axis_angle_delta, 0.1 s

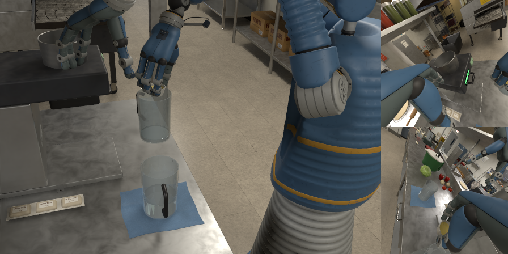R 606 207 284, 15 2 -99, -9 100 1, 52, tips 27 33 198, 37 109 199, 7 113 200, -22 105 194. L 605 516 477, 0 0 -100, -100 0 0, 154, tips 26 17 196, 37 -167 198, 7 -168 200, -22 -169 194. Camera -98 1353 923, 38 -77 -52, -89 -46 2

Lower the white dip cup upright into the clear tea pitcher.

right position: 2.8 -4.7 0.0; rotation: -0.83 -0.55 -0.05 0.4; gripper: 3.7; thumb: 0.0 0.6 -0.1; index: 0.0 -0.2 0.0; middle: 0.0 -0.2 0.0; ring: 0.0 -0.1 0.0
left position: 0.1 0.0 0.0; rotation: 0.92 -0.37 0.10 0.2
